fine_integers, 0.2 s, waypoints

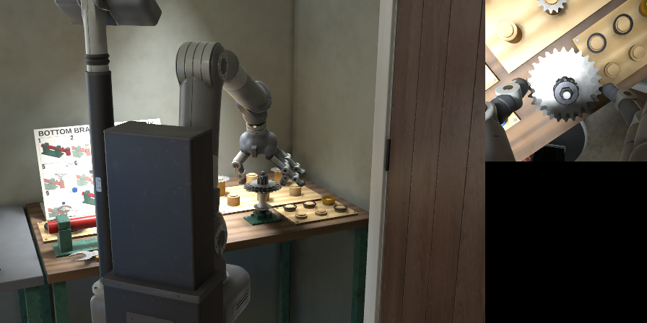R 573 26 128, 32 2 -95, 14 -99 3, 105, tips 0 -65 176, 30 121 160, 0 63 178, -30 125 157. Base. Camera -1137 -600 683, 89 36 -26, 37 -93 -1
57281,2597,12795,30827,2282,5148,10461,0,-6504,17581,3034,12130,16003,0,6287,17843,-3034,12472,15690,0,0,0

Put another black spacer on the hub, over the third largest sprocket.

58230,2056,15318,30832,2418,5152,7896,0,-5293,17582,3034,12434,15637,0,4836,17791,-3034,12408,15661,60,0,2
